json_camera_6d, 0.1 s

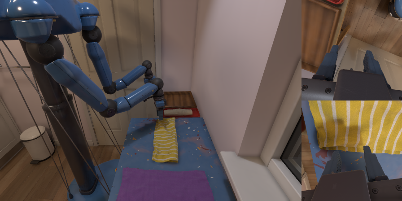R 61 102 1031, 10 90 43, 17 41 -90, 45. L 12 -76 1295, 18 85 49, -98 22 -1, 51. Base. Camera 1504, -5 -87 -48
{"right": {"position": [0.061, 0.102, 1.031], "rotation": [0.981, -0.162, 0.111, 0.170, 0.411, -0.896], "gripper": 0.045}, "left": {"position": [0.012, -0.076, 1.295], "rotation": [0.117, 0.477, -0.871, -0.976, 0.217, -0.013], "gripper": 0.051}, "base": [0.000, 0.000, 0.000]}

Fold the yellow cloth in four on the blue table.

{"right": {"position": [0.072, 0.097, 1.060], "rotation": [0.993, -0.108, 0.053, 0.093, 0.414, -0.905], "gripper": 0.048}, "left": {"position": [0.012, -0.076, 1.295], "rotation": [0.117, 0.477, -0.871, -0.976, 0.218, -0.012], "gripper": 0.051}, "base": [0.000, 0.000, 0.000]}
